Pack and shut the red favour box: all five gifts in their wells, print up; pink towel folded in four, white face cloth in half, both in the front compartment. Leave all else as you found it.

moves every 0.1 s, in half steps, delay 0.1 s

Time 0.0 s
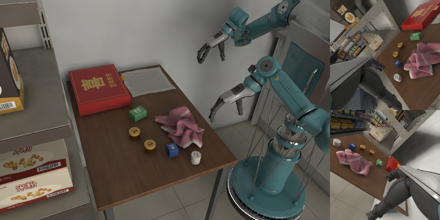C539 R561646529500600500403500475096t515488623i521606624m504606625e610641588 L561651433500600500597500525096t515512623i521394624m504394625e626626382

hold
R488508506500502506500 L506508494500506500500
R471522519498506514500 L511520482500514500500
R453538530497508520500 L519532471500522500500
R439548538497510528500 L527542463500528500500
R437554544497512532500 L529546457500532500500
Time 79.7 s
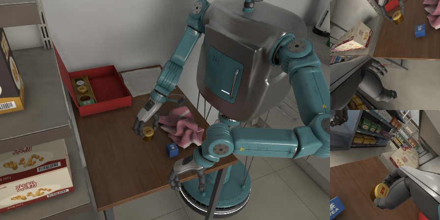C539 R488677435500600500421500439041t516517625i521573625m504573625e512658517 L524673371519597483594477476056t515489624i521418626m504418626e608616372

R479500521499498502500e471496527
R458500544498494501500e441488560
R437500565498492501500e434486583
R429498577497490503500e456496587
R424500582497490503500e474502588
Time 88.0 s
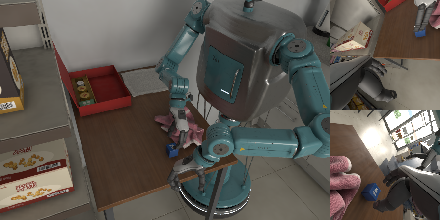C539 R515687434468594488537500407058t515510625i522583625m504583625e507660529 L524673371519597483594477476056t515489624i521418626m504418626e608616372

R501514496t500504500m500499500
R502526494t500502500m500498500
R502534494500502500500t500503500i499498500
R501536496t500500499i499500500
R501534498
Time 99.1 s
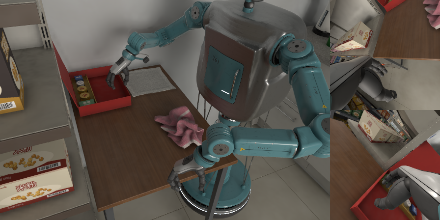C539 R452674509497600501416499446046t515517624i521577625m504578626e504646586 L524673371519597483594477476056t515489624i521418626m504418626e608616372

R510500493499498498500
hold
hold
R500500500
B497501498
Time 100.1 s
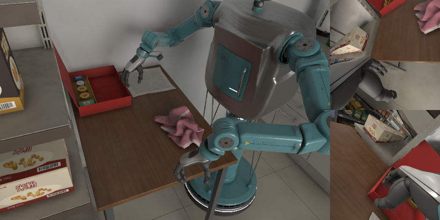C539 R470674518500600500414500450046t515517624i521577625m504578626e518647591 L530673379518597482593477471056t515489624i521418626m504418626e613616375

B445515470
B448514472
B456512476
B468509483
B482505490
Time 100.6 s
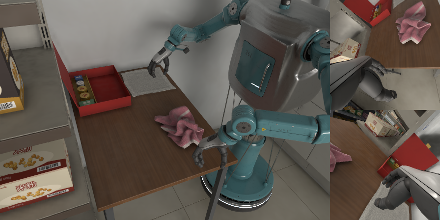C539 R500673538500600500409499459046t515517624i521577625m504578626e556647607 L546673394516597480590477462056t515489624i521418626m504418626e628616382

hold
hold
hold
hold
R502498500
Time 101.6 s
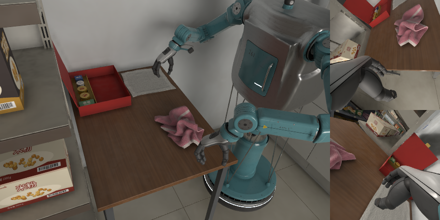C539 R505674538500600500409500458042t515519625i521575625m504575625e562648609 L547673398515597481591478464052t515487624i521420626m504420626e630617383

R556512436500484500500m500499500 L507510561507474511500t500491499i500505499m500503499
R561514431500484500500t501507499i500496499m500498500 L506510569509470511500t500498500i500504500m500504500
R563514429500484500500t500501500i500498500m500499500 L508512571509470511500t500496500
R563516429500482500500i500499500 L510512572509470511500t500499500i500501500m500501500
R563520431500484500500i500501500 L510512572509470513500t500491499i500505499m500502499
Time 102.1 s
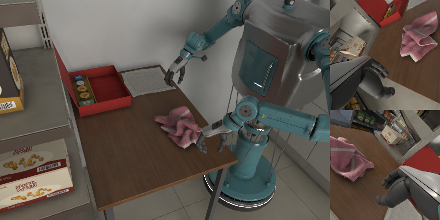C539 R520677520500600500416500445031t515525624i521570625m504571625e563655600 L549677415509599491599489487037t515480624i521428626m504428626e633621384

R558524432500488500500i500501500 L508514571509470513500t500499500i500501500m500501500
R554530436500490500500t500499500 L508516571509472511500t500497500i500503500m500503500
R545532447 L508522571507478507500t500503500i500499500m500501500
R535530462 L508530569505484505500
R520518480 L507534563504490502500m500499500e479538526
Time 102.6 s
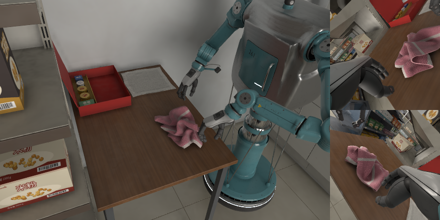C539 R534685504499600500422500438034t515522624i521571625m504571625e567662587 L551681434501600499599499510032t515477624i521430625m504430625e631631388

R507506493 L506530551502496502500
L502518530
R500500500
hold
hold
hold
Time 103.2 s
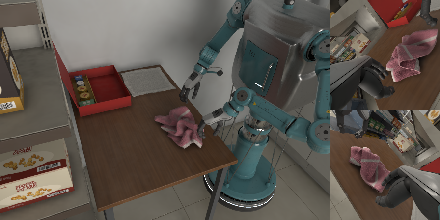C539 R536686503499600500422500438034t515522624i521571625m504571625e568664585 L551686443500600500599500513034t515478624i521429625m504429625e627637393

hold
hold
L500500498
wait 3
L483514504500510500500
L467530508500520500500
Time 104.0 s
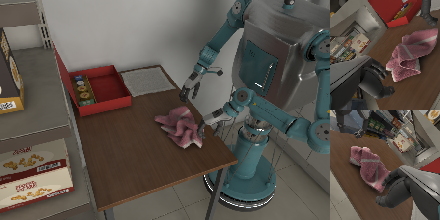C539 R536686503500600500422500438034t515522624i521571625m504571625e568664585 L551686443500600500599500513034t515478624i521429625m504429625e627637393

L456542511500528500500
L454546511500530500500
L461546509500524500500
L471544507500518500500
L485538504
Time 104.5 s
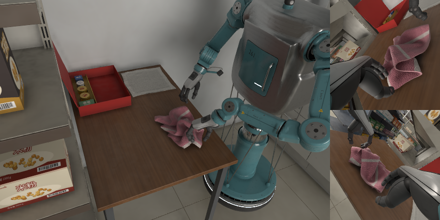C539 R536686503499600500422500438034t515522624i521571625m504571625e568664585 L541696446500600500600500491034t515478624i521429625m504429625e621639396

L496530502
L502518500
Li500499501
hold
Li500498501
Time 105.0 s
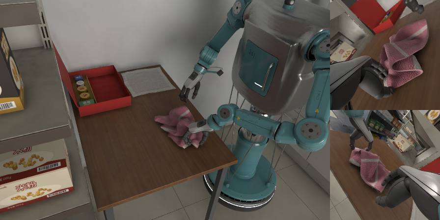C539 R536686503499600500422500438034t515522624i521571625m504571625e568664585 L539702446499600500599501487034t515478624i521430625m504429625e620641398

L504508498498500498500
Lt500496501i500503501m500505500
hold
Lt500496500i500504500m500505500
Lt500495500i500506500m500505500
Lt500494500i500506500m500505500
Li501500500m500505500
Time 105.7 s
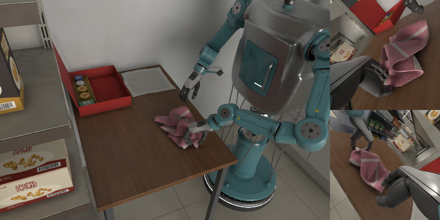C539 R536686503500600500422500438034t515522624i521571625m504571625e568664585 L539702446499600500599501487025t515474624i521433625m504434625e620641398

Lt500495500i500499500m500505500
Lt500494500m500505500
Lm500505500
Lt500494500m500505500
Lt500494500m500505500
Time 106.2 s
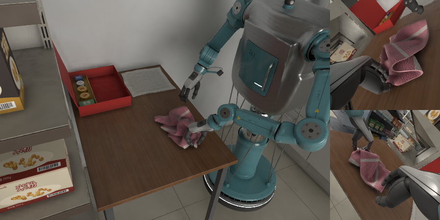C539 R536686503499600500422500438034t515522624i521571625m504571625e568664585 L539702446499600500599501487014t515467625i521434625m504442626e620641398

Lt500493499m500506500
Lt500493499m500506499
Lt501492499m500507499
Lm500505499
Lt501493498i500503500m501504498
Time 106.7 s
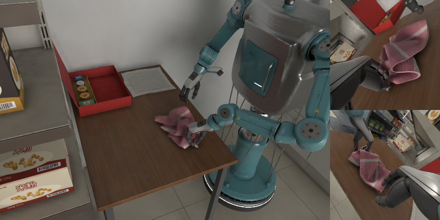C539 R536686503499600500422500438034t515522624i521571625m504571625e568664585 L539702446499600500599501487006t515462625i521434625m504447627e620641398

Lt502485495i500508498m501507496
Lt502479491i500513496m501510495
Lt502478491i500513496m501511495
hold
hold
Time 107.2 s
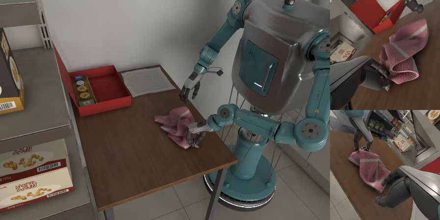C539 R536686503500600500422500438034t515522624i521571625m504571625e568664585 L539702446499600500599501487000t516458624i521439624m504446627e620641398

L518490488
L535472476
L547454461500496500500e543462459
L552446452500492500500
L551446442500484498500
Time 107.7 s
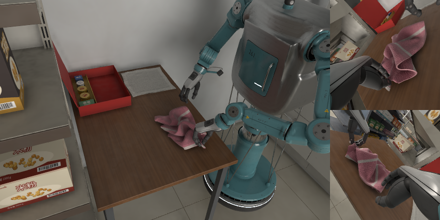C539 R536686503500600500422500438034t515522624i521571625m504571625e568664585 L545697442500600500599500488000t516458625i521440624m504446627e626637393

L548452435500478498500
L545456429500470498500
L541460426500466500500
L539460424500466500500
L539462426500468500500
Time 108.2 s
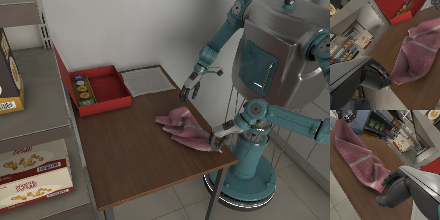C539 R536686503500600500422500438034t515522624i521571625m504571625e568664585 L559683422500600500599500513000t516458625i522440624m504446627e642626385

L534468438500472498500
L526476453500476498500
L513486471
L505496491500496500500
hold
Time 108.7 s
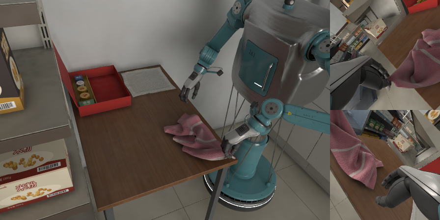C539 R536686503500600500422500438034t515522624i521571625m504571625e568664585 L565677410501600500595499532000t515458625i522440624m504446627e652617382

L498500500
hold
hold
hold
R494516483500490498500
R486530464500482498500
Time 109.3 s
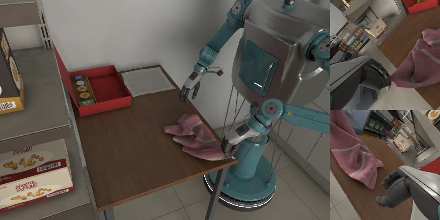C539 R536686503500600500422500438034t515522624i521571625m504571625e568664585 L565677410501600500595499532000t515458625i522440624m504446627e652617382

R482542452500476500500 L500500500
R482546448498474500500
R485546458498478500500
R489544471498484500500
R494538485
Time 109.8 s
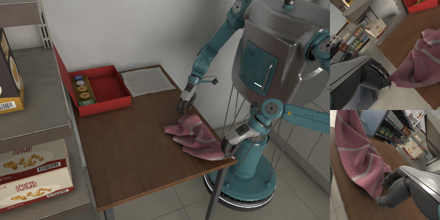C539 R532696492501600500435500424034t515522624i521571625m504571625e564663579 L565677410501600500595499532000t515458625i522440624m504446627e652617382

R498530496500496500500
R502516500
R502508500500500500500
hold
Rm500501501
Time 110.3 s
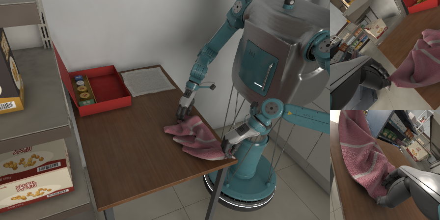C539 R531702489500600500438500421034t515522624i521571625m504571625e565664579 L565676410501600500595499532000t515458625i522440624m504446627e652617382

R502506502
Rt500506500i500496501m500496501
Ri500496500
Ri500495500m500495500
Rt500505500i500494500m500495500
Rt500505500m500495500
Rt500505500i500494500m500495500
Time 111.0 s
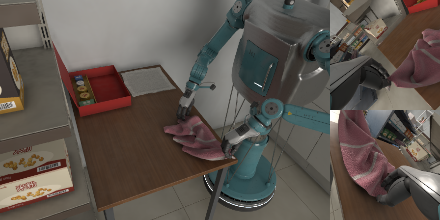C539 R531702489500600499438499421024t515527625i521566626m504566625e565664579 L565677410501600500595499532000t515458625i522440624m504446627e652617382

Rt500505500i500493500m500495500
Rt500505500i500493500m500495500
Rt500505500i500493500m500495500
Rt500506500i500493499m500495500
Rt500506500i500493499m500495500
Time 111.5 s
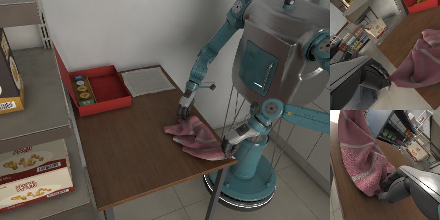C539 R531702489500600499438499421009t515534625i521558626m504558625e565664579 L565677410501600500595499532000t515458625i522440624m504446627e652617382

Rt500506499i500493499m500495500
Rt500507499m500495500
Rt500503499i500498499m500494500
Rm500494500
Rt500506498i500496499m500498499
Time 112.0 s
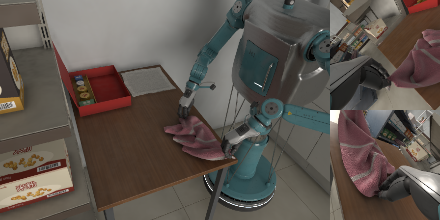C539 R531702489500600499438499421002t515536626i521553626m504553626e565664579 L565677410501600500595499532000t515458625i522440624m504446627e652617382

Rt501514496i499491497m501497497
Rt502521493i499486495m501495496
Rt502526490i498484493m501493496
hold
hold
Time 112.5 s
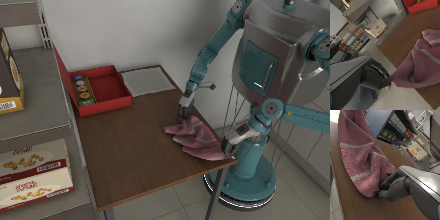C539 R531702489500600499438499421000t515537625i520552626m504552625e565664579 L565676410501600500595499532000t515458625i522440624m504446627e652617382

hold
hold
hold
R495484511 L498486504
R489458523 L493470507
R482430532 L490456513
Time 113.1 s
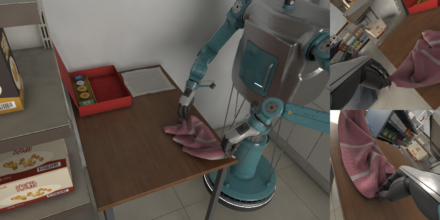C539 R531699491500600500438500421000t514537625i518552626m505552626e564663579 L565675410500600500595499532000t515458625i522440624m504446627e652617382

R480414536500502500500 L490450517
R475410543500508500500 L488448519500498500500e474490497
R472414549500512500500 L484450518
R469418555500518498500e467470524 L483452522500496500500
R467420557502524498500 L481452524500496500500
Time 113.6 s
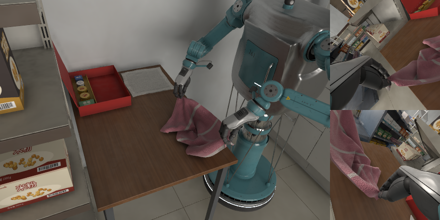C539 R524678502500600499434500425000t514537625i518552626m505552626e557658585 L562662415500600500594500533000t515458625i522440624m504446627e647615381

R465422560502526500500 L481454524500496500500
R465424560502526500500 L481454524500494500500
R465424560500526500500 L483456526
R465424560500526500500 L481456526500496500500
R467424561502526500500e467452522 L481454524500496500500
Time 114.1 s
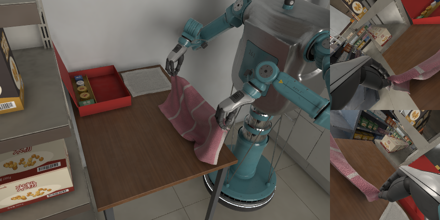C539 R515657518500600500418500443000t513537625i518552626m505552626e550650591 L557649421500600500593500537000t515458625i522440624m504446627e635616382

R467426559502526500500e461430540 L483456522500494500500
R470436551500522500500e464422546 L486462520
R477452540500518500500e475432541 L488472517500498500500
R487472523e487458525 L493484509500498500500
L498494502
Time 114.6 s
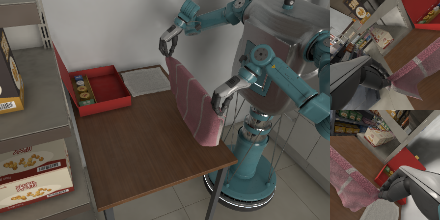C539 R508641531500600500408500460000t513537625i518551626m505552626e542634600 L553640427500600500592500540000t515458625i522440624m504446627e623614384

hold
hold
L500500498
hold
hold
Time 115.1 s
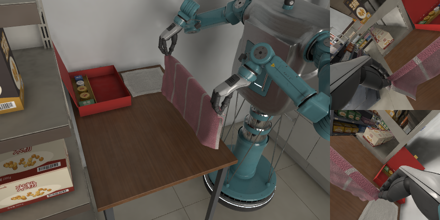C539 R508640531500600500408500460000t513537625i518551626m505552626e541632601 L553639427500600500592500540000t515458625i522440624m504446627e622614384

hold
hold
hold
hold
hold
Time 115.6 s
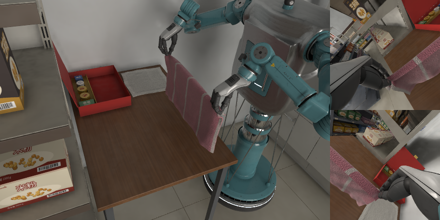C539 R508640531500600500408500460000t513537625i518551626m505552626e541632601 L553639427500600500592500540000t515458625i522440624m504446627e622614384

hold
hold
hold
hold
hold
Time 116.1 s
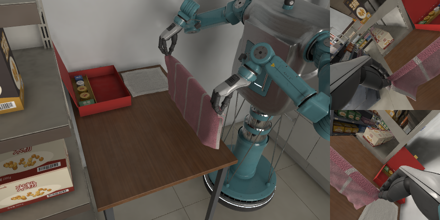C539 R508640531500600500408500460000t513537625i518551626m505552626e541632601 L553639427500600500592500540000t515458625i522440624m504446627e622614384

R492522497 L493524493
R481542492 L485548488
R465556486 L470562480
R452560480 L454564476e499520506
R442564477 L445562473
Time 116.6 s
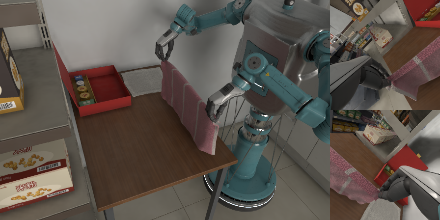C539 R503648529501600500408501460000t513537625i518551626m505552626e542634601 L548648424500600500592500540000t515458625i522440624m504446627e623617385

R441564475 L441562471
R441562475 L441562471
R439560475 L441562471
R439560475 L441560471
R441560475 L441558471
